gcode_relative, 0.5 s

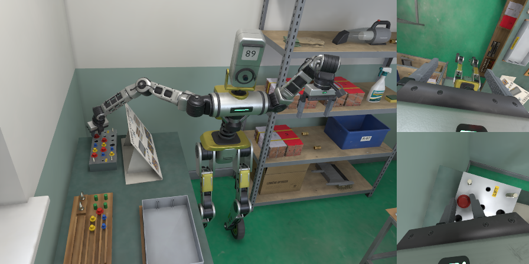R -219 -750 77, -38 -22 -90, -50 87 0, 32. L 437 160 546, 0 0 -100, 0 -100 0, 110. Base. Camera 1326 -537 1109, -80 21 -56, 21 97 7

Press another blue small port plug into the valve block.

T1 G91 G1 X54.9 Y4.7 Z30.5 A0.4 B-0.5 C5.5 S32.3
